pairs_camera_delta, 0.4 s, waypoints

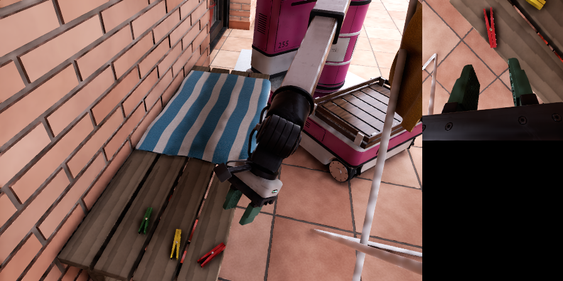R 61 151 630, -39 87 31, -64 -50 58, 40. Camera 623, 0 -76 -65

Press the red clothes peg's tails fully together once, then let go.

position x=+4 y=-3 z=+2 rotation rx=+0.1 ry=+0.0 rz=+0.0
